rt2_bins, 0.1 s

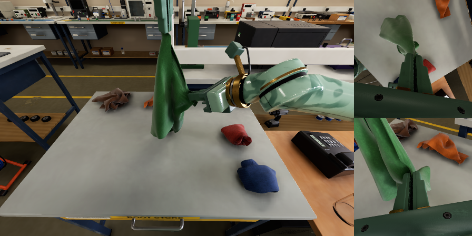R 528 -49 1048, 62 62 -49, 71 -70 0, 3. L 542 25 1217, 24 -1 -97, 72 -68 18, 2. Base. Head 0 43. Camera 197 0 1268, 73 0 -68, 0 -100 0

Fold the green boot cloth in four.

0 128 128 128 128 128 128 254 128 128 128 128 128 128 255 128 128 128 128 128
